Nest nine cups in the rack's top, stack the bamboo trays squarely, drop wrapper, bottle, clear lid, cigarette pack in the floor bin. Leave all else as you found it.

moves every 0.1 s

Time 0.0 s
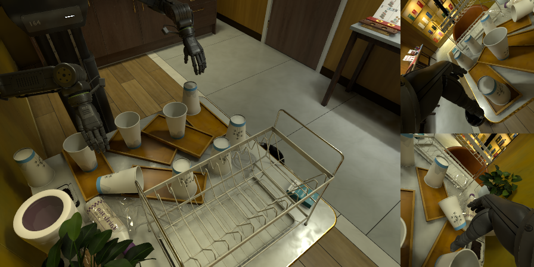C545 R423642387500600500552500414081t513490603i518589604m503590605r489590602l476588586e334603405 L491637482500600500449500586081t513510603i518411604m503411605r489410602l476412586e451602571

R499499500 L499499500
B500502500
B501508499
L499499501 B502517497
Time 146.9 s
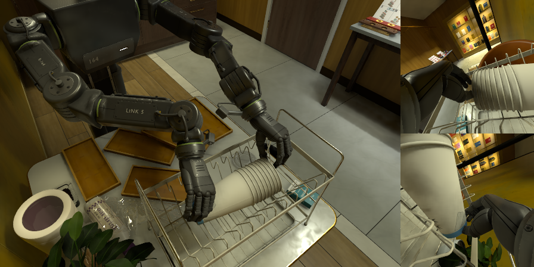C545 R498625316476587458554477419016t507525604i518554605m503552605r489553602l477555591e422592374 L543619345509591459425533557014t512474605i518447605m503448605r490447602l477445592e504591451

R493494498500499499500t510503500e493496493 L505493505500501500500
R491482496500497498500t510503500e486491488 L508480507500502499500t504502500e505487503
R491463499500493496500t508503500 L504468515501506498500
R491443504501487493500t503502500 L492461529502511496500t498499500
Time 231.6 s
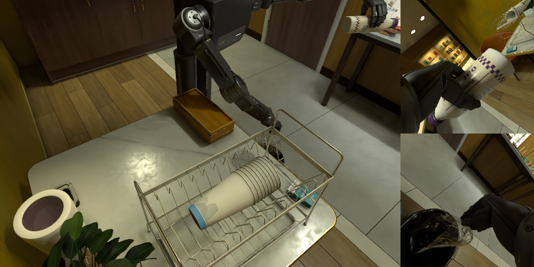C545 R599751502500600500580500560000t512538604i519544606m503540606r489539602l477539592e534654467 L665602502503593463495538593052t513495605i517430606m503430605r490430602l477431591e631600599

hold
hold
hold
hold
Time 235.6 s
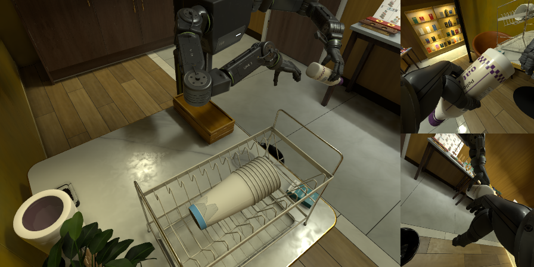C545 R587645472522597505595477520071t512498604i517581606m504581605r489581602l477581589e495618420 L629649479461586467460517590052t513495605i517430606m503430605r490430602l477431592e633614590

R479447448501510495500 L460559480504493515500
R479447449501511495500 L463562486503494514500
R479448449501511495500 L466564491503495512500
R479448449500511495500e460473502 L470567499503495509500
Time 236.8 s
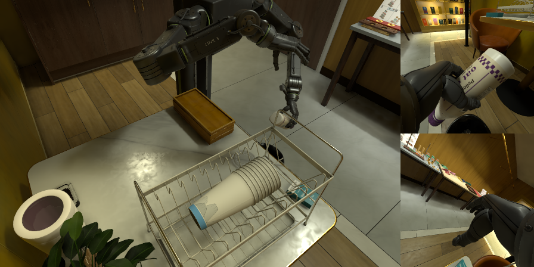C545 R571602429538593497592462492071t512498604i517581606m504581605r489581602l477581589e465598421 L603718484445576467448500586052t513495605i517430606m503430605r490430602l477431592e620646582

L486569524t500480498i501509499r499504499
L487569524
L487568523
L488567523
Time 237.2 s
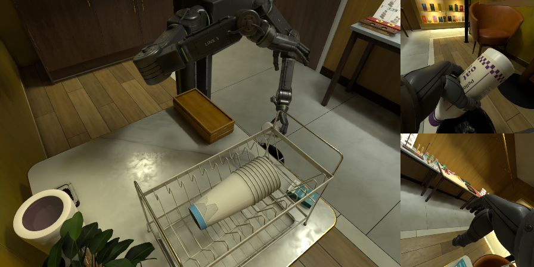C545 R571602429537593497592463491071t512498604i517581606m504581605r489581602l477582589e465598421 L598742492444576467448500586052t513495605i518430606m503430605r489430602l477431592e615653574

L488563521
L490551517
L493537513
L497521508
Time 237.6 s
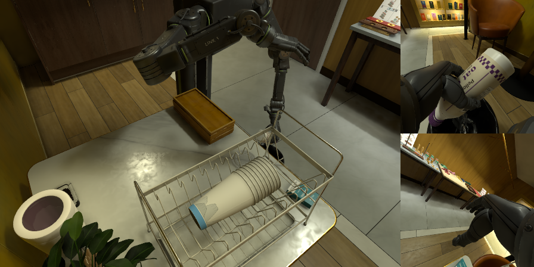C545 R571602429537593497592463491071t512498604i517581606m504581605r489581602l477582589e465598421 L594761498444576467449500586052t513495605i518430606m503430605r489430602l477431592e603662563

hold
L500503502
hold
hold
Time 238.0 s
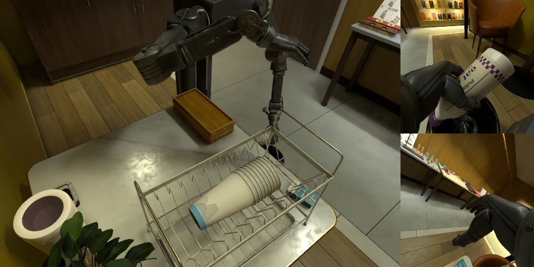C545 R571602429537593497592462491071t512498604i517581606m504581605r489581602l477581589e465598421 L594763499445577467448500586052t513495605i518430606m503430605r489430602l477431592e601664562

hold
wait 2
R501499502
hold
hold
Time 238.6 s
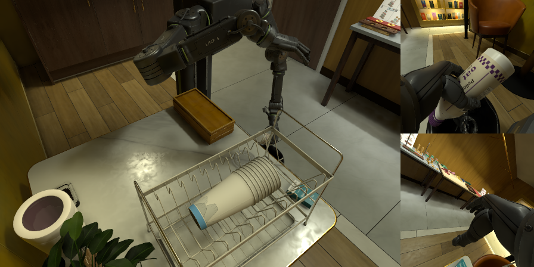C545 R571602429537593497592463491071t512498604i517581606m504581605r489581602l477582589e465598421 L594763499445577467448499586052t513495605i518430606m503430605r489430602l477431592e601664562

hold
L500499501
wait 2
R500488501500498501500t500494500i500506500m500506500r500506500l500505498 Lt500490500i500505500m500502500r501502500
R499475500500496502500t500489497i500511497m500512498r500511498l501505497 L500498500t500501500i500501500m500501500r500501500l500500501
R496461496500491506500t501485494i500515494m500516495r500516495l500513492 Li500499500m500499500r500499500l500499500
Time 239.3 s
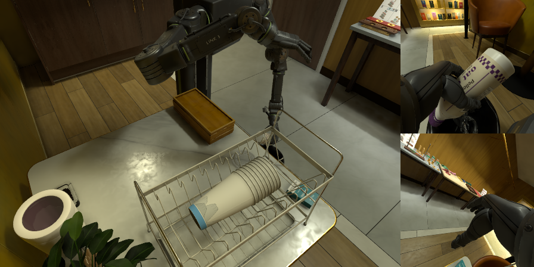C545 R571599429536593498593464493081t512491604i517587605m504587605r489587602l477584588e467598420 L594763499445577467448499586054t514497605i518430606m503430605r489430602l477431592e601664562

R491459492500485509500t500486493i500514492m500515493r500513494l500512492 L501496500t500501500i500498500m500498500r500498500l500498500
R484488486499483510500r500510494 L502488498i500497500m500497500r500497500l500497499
R479525481499483509500t499495497 L504476494t500501500i500497500m500497500r500497500l500497500
R477555478499486508500i500502499l499504496 L508459488t500507500i500491500m500491500r500490500l500489497
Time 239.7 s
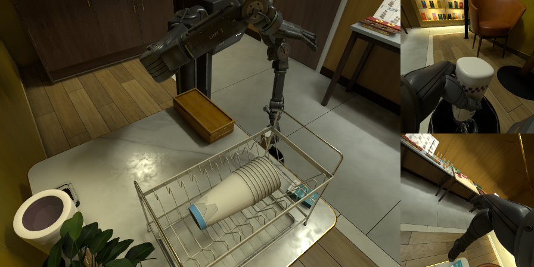C545 R567594424526596503596474510081t512478597i518600597m503601598r489601595l477596580e469596419 L595760498445577467448499585059t513498605i518427606m503427605r489427602l477427592e604661565

R477566478499487508500l499503497e475518506 L510445483t500512499i500486499m500486500r500485500l499486495
R477570479498488507500t501500499e477515507 L512435480499500500500t499515496i500484497m500483499r500485499l499485493
R478571480498489507500e480513507 L512430478t499509497r501490499
R478571480498489507500 L512428478498499499500r501494499
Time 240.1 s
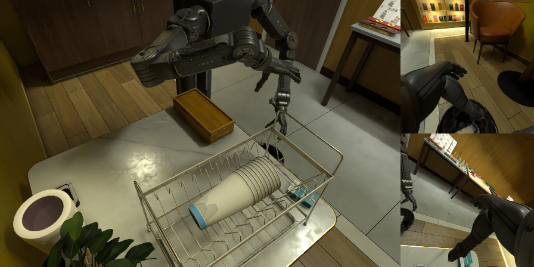C545 R559617416518598505595482525081t513478596i518601597m503602598r489602594l477597579e461602422 L599740491446577467448500585081t513513602i518410603m503409604r489410601l476411585e615653576

R478570480498489507500 L512428478498499498500l500497498
R478570479497489507500 L512428478498498496500
R478570479497489506500 L512428479498497494500e496499520
R478571480497489506500 L512428479498495493500e497499513
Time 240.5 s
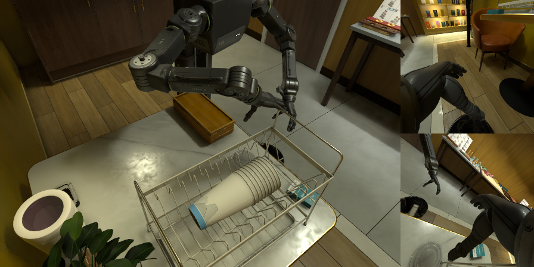C545 R551642409509599504592490537081t513478596i518601597m503602598r489602594l477597579e458607423 L603716483449579465446503584081t512514602i518408603m503408604r490407601l476409583e614651586

R478570480497489506500 L513429479498494492500e501497505
R479569481496490506500 L513429478498494491500
R481566483496491506500 L514429479498494491500
R486556489497493504500 L516429483498494491500
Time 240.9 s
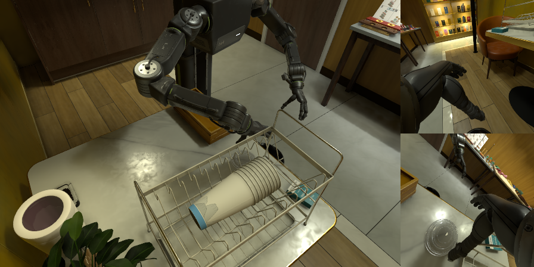C545 R544666402502600502587497549081t513478596i518601597m503602598r489602594l477597579e460613424 L608691476460583461442510581081t512514601i518408603m503407604r490407601l476408583e615650587

R492543494 L519430488498494491500
R496526498 L526432497499494490500
L532435507500494490500
L539441518500494490500
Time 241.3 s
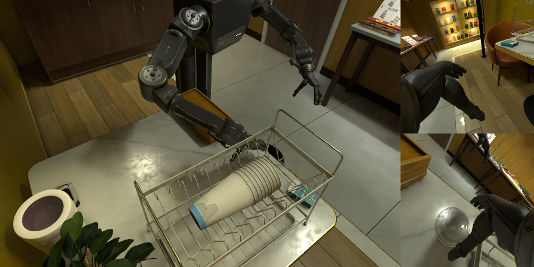C545 R542678400501600501586499552081t513478596i518601597m503602598r489602594l477597578e462617424 L617668473473586457438518576081t512514601i518408603m503407604r490407601l476408583e621644585

L543446525500494491500e519462520
L545449530501495491500
L546450531502495491500
R500499501 L546451532502495491500
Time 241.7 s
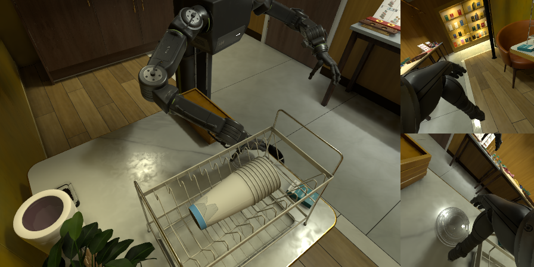C545 R542678400500600500586499552081t513478596i518601597m503602598r489602594l477598578e462617424 L632650482486589457435524572081t512514601i518408603m503407604r490407601l476408583e626631593

L547451532502494491500
L547452532502494491500
L546452532503494491500
L546452532503494491500
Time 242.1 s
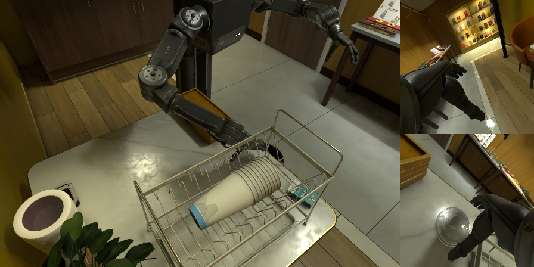C545 R542678400501600500586499552081t513478596i518601597m503602598r489602594l477598578e462617424 L649634493498591459433529568081t512514601i518408603m503407604r490407601l476408583e628619601

L546451532504494491500
L546451532504494491500
L546451531504494491500
L546452531504493491500
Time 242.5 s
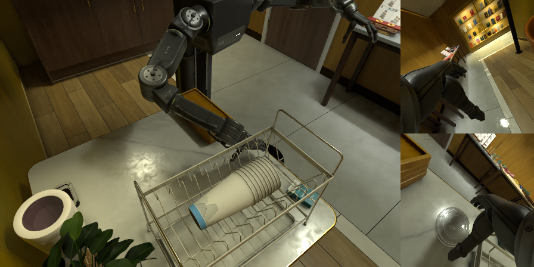C545 R542678400500600500586499552081t513478596i518601597m503602598r489602594l476598578e462617424 L665617504510593464432533565081t512514601i518408603m503407604r490407601l476408583e628611604

L547452531505493492500
L547452532505493492500
L545454531505494492500
L541468529505494492500
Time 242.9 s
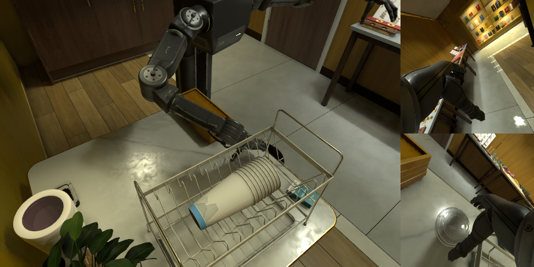C545 R542678400500600500586499552081t513478596i518601597m503602598r489602594l476598578e462617424 L682601515521593470430536562081t512514601i518408603m503407604r490407601l476408583e630607602

L536485524505495493500
L524505516
L512516508
L503516503
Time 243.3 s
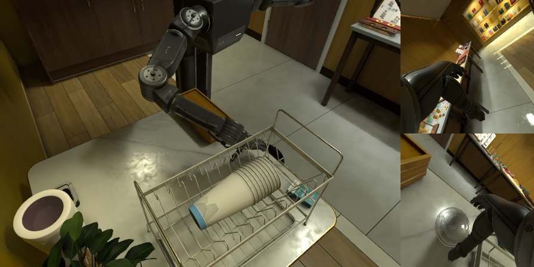C545 R542678400500600500586499552081t513478596i518601597m503602598r489602594l476598578e462617424 L692599521528593475430537560081t512514601i518408603m503407604r490407601l476408583e630606601

hold
hold
hold
hold
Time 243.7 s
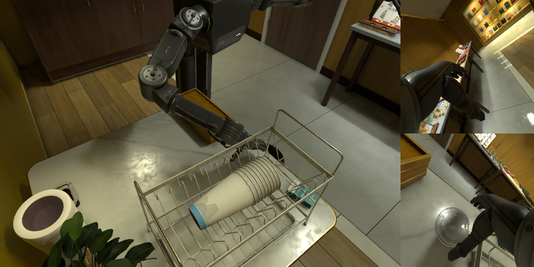C545 R542678400500600500586499552081t513478596i518601597m503602598r489602594l476598578e462617424 L692602521528593475430538560081t512514601i518408603m503407604r490407601l476408583e630606602

R499506503499500501500t500502501i500497502m500497502r500499501l500497502
R499512505t500504503i500499501m500499501r500496503l500497503
R499517505t500505502i500497501m500498500r500496503
R499518503t500502502i500497502m500497502
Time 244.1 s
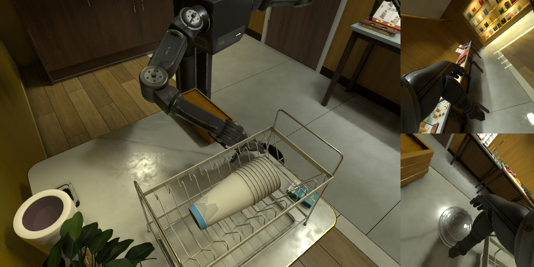C545 R542682401499600500586501552081t513482599i517598598m503600599r489598597l477595581e463618424 L692602521528593475430538560081t512514601i518408603m503407604r490407601l476408583e630606602

R499518502t500501500i500498501m500499501
R499517501t500503501i500497501m500498500
R499512501t499500500i500499501m500499501
Rt500500501i500499501m500499501
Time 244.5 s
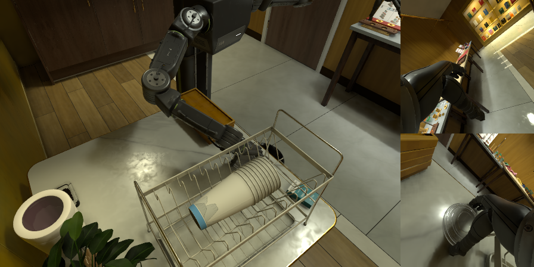C545 R542687401500600500586501552081t512483599i517596600m504598600r489598598l477595581e464620424 L692602521528593475430538560081t512514601i518408603m503407604r490407601l476408583e630606602

Rt500498499i500501500
Rt500499500
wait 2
Rt500505502i500494503m500495503r500495503l500491506
R500502501t500510505i500489506m500489505r500490505
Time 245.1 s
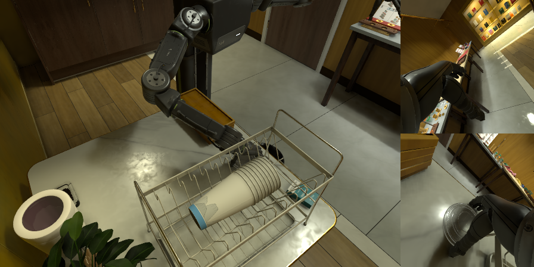C545 R542687401500600500586500552081t512483600i517595601m504598601r489597598l477592583e464621424 L692602521528593475430538560081t512514601i518408603m503407604r490407601l476408583e630606602

Rt500511505i500488505m500488505r500489504
Rt500511503i500490503m500487504r500489502
Rt501501500i500501499m500486502r500494500
Rt501506502i500499500m500498500r500501500
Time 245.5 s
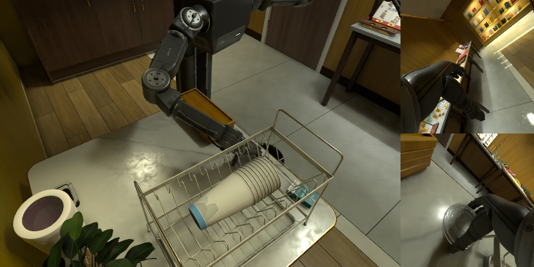C545 R543687402501600500586499552081t513486602i518590603m504594603r489585602l477586587e464621424 L692602521528593475430538560081t512514601i518408603m503407604r490407601l476408583e630606602

R497504499t500512504i500497502m500497501r500503500
Rt499517504i500493502m500496501
Rt499514504i500492503m500494502r501498501
Rt499512503i499491503r501496501
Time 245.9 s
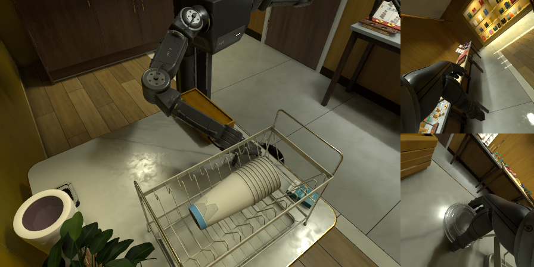C545 R542687402500600499586500552081t513489603i518592603m504596602r489588602l477586587e464621424 L692602521528593475430538560081t512514601i518408603m503407604r490407601l476408583e630607602

R501501505t499509502i499494502m500495501r501497501
R506498514t499507502r500498500e499495499
R511489524t500506502i500496501
R516477532500499501500m501501501
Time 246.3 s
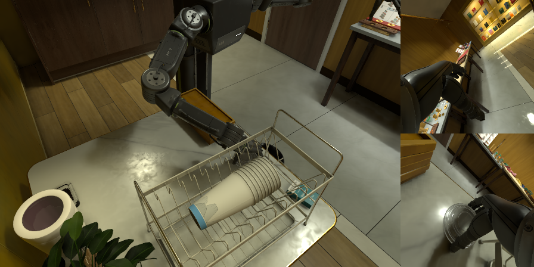C545 R544686405500600499586500552081t512488603i518591603m503592603r489587602l477586587e463619424 L692602521528593475430537560081t512514601i518408603m503407604r490407601l476408583e630607602

R522468541500498500500t500505502i500497501
R527467551500497500500t500504501m500500501r501499500
R531470559500496500500m500499500
R534472563501496500500i499497501
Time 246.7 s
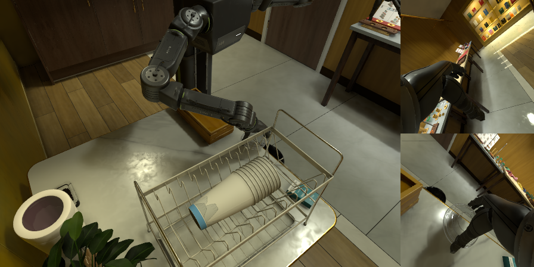C545 R553675421499600499584501554081t512488602i518591603m504592604r490587602l477586587e464617423 L692602521528593475430538560081t512514601i518408603m503407604r490407601l476408583e630607602

R535473565501496500500
R535473565501496500500t500504502e532503493
R534472565501496499500m500501500e539501493
R534472565500495499500
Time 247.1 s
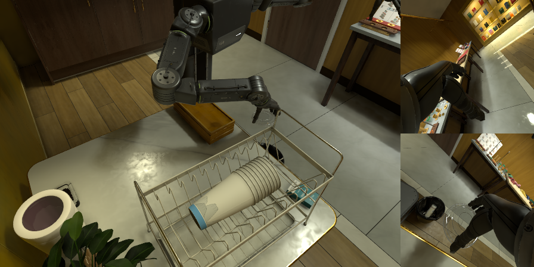C545 R565666443499600499581501558081t512488603i518591603m504592604r490587602l477586587e474618421 L692602521528593475430538560081t512514601i518408603m503407604r490407601l476408583e630606602

R534472565500495499500
R534473565500496500500
R534473565501496500500
R534473564501496500500
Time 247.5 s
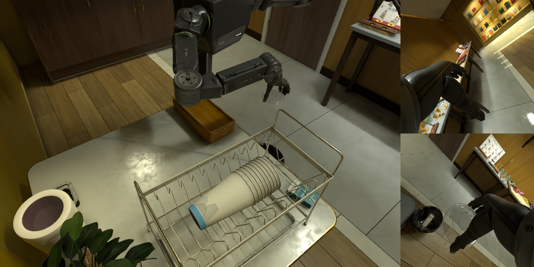C545 R577657465499600499578502562081t512488603i518591603m504593604r490587602l477586587e493619420 L692602521528593475430538560081t512514601i518408603m503407604r490407601l476408583e630606602

R534472564501496499500e567494511
R534472564501496499500
R534472565500496499500
R534473565500496500500
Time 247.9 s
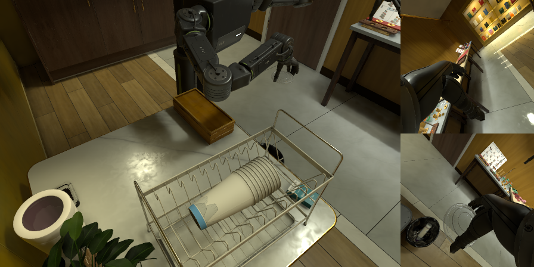C545 R590648487499600499575501566081t512488603i518591603m504593604r490587602l477586587e517616425 L693602521528593475430538560081t512514601i518408603m503407604r490407601l476408583e630607602

R534473565500495499500
R534472564501495499500e561474537
R534474564501495499500e557469541
R534479565501496499500e552472545
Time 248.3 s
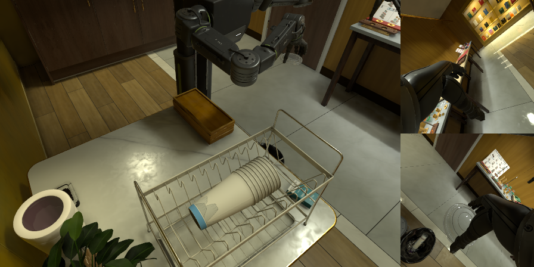C545 R602638510499600499571502570081t512488603i518591603m504593604r490587602l477586587e539608437 L693602521528593475430538560081t512514601i518408603m503407604r490407601l476408583e630606602

R532495562501495499500e545479547 Le500500500
R528519554501494499500e536487544 L498499500
R521543539500494499500e523503533
R512562521500495499500e511524521
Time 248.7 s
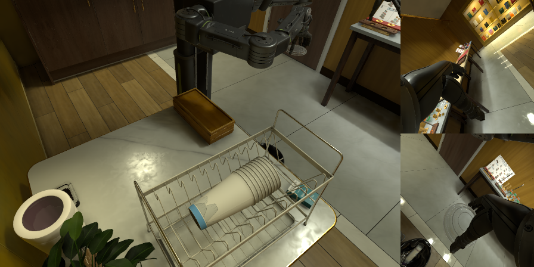C545 R612642529499600499566502575081t512488603i518591603m504593604r490587602l477586587e552603452 L693602521528593475430538560081t512514601i518408603m503407604r490407601l476408583e630606603

R503572506501496499500e500542510
R498577495501496499500e490557504
R493578489501496499500e482566502
R490577485500496499500e478563502
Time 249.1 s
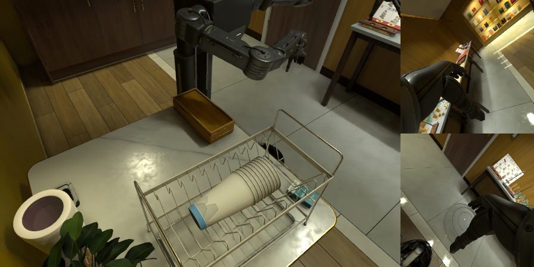C545 R613667530499600500562501578081t512488603i518591603m504593604r490587602l477586587e550620455 L692602521528593475430538560081t512514601i518408603m503407604r490407601l476408583e630606603

R487575481500495499500e473559502
R486574477500496499500e469555502
R484573474500496500500e470546502
R483572472499496500500
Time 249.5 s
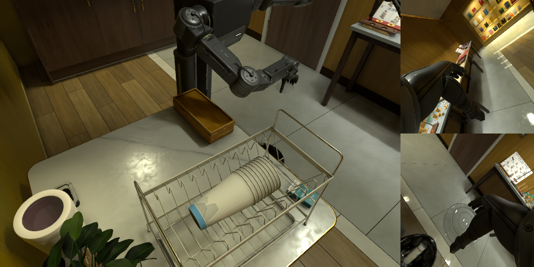C545 R609693523499600500558500581081t512488603i518591603m504593604r490587602l477586587e540639455 L692602521528593475430538560081t512514601i518408603m503407604r490407601l476408583e630606603

R482571471499496500500
R482570472500496499500
R482570472500496500500
R483570472500496500500
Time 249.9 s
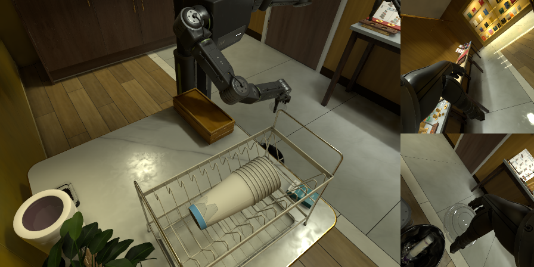C545 R603718513499600500554500584081t512488603i518591603m504593604r490587602l477586587e532649457 L692602521528593475430538560081t512514601i518408603m503407604r490407601l476408583e630606603

R483569471499496500500
R484567472499496499500
R485558476499496499500
R488546481
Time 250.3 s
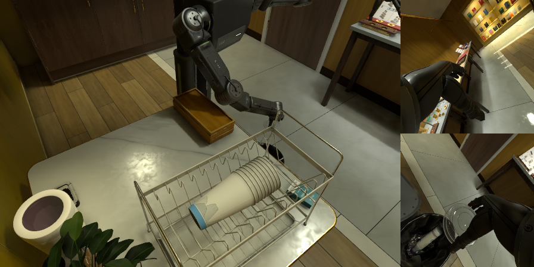C545 R598741503499600500550501587081t512488603i518591603m504593604r490587602l477586587e529657466 L692602521528593475430538560081t512514601i518408603m503407604r490407601l476408583e630606603

R492530488500498499500
R495516494
hold
hold
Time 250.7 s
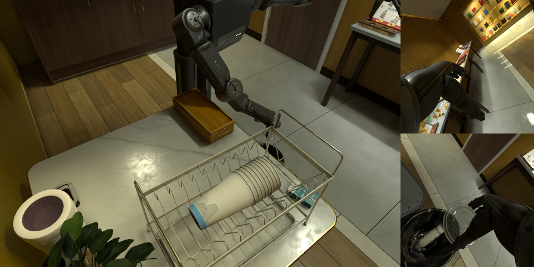C545 R596749500500600500549500587081t512488603i518591603m504593604r490587602l477586587e530659472 L692602521528593475430538560081t512514601i518408603m503407604r490407601l476408583e630606603

R499499499499500500500
hold
hold
hold
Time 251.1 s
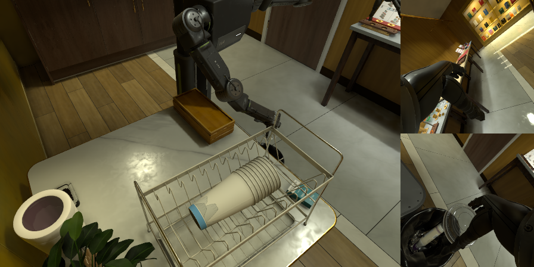C545 R596749500499600499549501587081t512488603i518591603m504593604r490587602l477586587e530659472 L692602521528593475430538560081t512514601i518408603m503407604r490407601l476408583e630606603

hold
hold
R499499499
R498499499
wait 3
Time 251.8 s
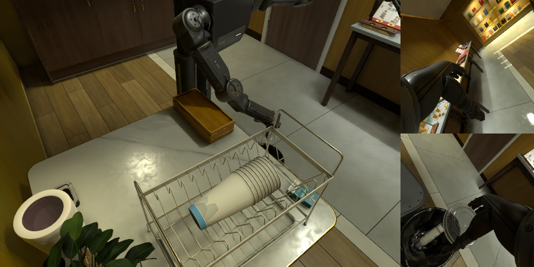C545 R596749500499600499549501587081t512488603i518591603m504593604r490587602l477586587e530659472 L692602521528593475430538560081t512514601i518408603m503407604r490407601l476408583e630606603

R499498500t500503501i500498501r500499500
R499497500t500501500i500499500r500499500
Rt500499500i500500499r500501500l500501500
R500495500t500499499i500501499m500502499r500502500l500502499
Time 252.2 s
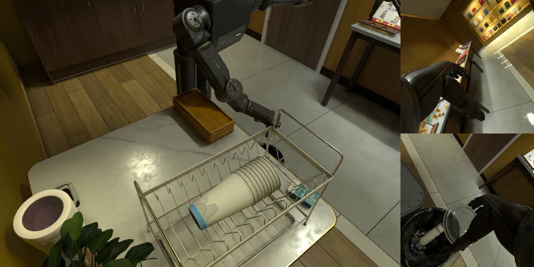C545 R596749500500600499549501587081t512486602i518592602m504593604r489588602l476587586e529659471 L692602521528593475430538560081t512514601i518408603m503407604r490407601l476408583e630606603

R505487501t500498499i500502499m500503498r500503500l500502498
R512476501t500497499i500503499m500503498r500503500l500504498
R521459501t500494497i500506497m500506497r500507497l500506496e510483480
R528446501t502490494i500511493m500510493r500514491l499512490e515476476
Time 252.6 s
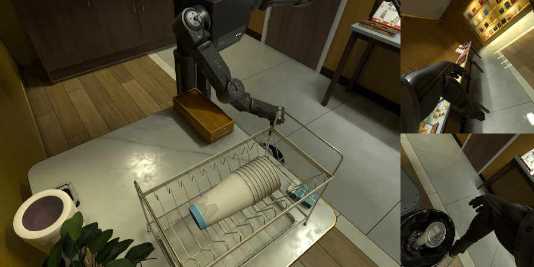C545 R601739500500600499549501587081t513482600i518597600m504599600r489594600l477591584e531657467 L692602521528593475430538560081t512514601i518408603m503407604r490407601l476408583e630606603

R533436501500501500500t498488491i500514489m500513490r500515490l498513489
R534432502500503499500t498491492i500510492
R535430502500507498500t500494494r500507494
R535430502500510497500m500501499l499504495
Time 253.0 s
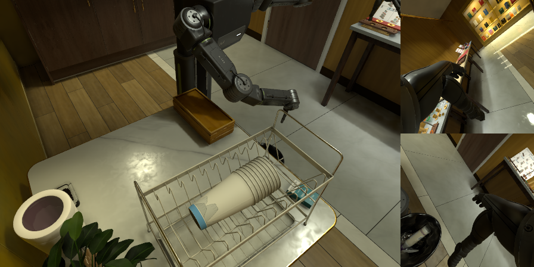C545 R613716500501600499553501585081t512470591i518609591m504610591r489608590l475602574e536647459 L692602521528593475430538560081t512514601i518408603m503407604r490407601l476408583e630606603

R535430501500514497500e518466485
R535430502499517496500
R535430502498519496500
R535430503498520496500
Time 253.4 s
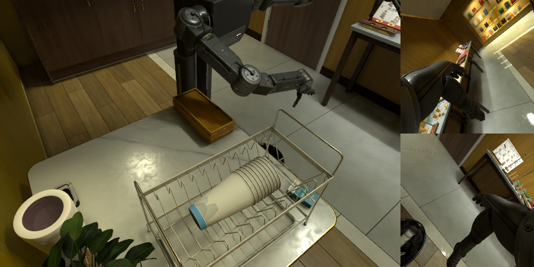C545 R626693501504600496569500573081t513469590i518609591m504610592r489610588l475603573e543635454 L692602521528593475430538560081t512514601i518408603m503407604r490407601l476408583e630606603

R535429502498521496500
R532432499497521495500
R516446482497521496500
R497464463496521496500e490479474
